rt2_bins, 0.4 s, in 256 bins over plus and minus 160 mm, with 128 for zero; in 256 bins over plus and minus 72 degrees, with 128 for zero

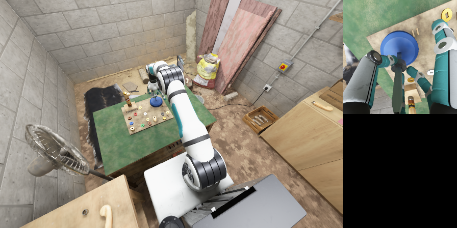R 763 -46 119, 1 0 -100, -27 96 0, 28, tips 0 -21 146, 90 -29 145, 13 18 146, -12 19 146, -89 -29 145. Base. Camera 11 156 895, 53 -25 -81, -42 -91 0

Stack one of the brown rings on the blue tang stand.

0 128 128 129 128 128 128 192 128 125 129 143 124 119 129 129 128 126 129 128 111 122 117 128 128 128
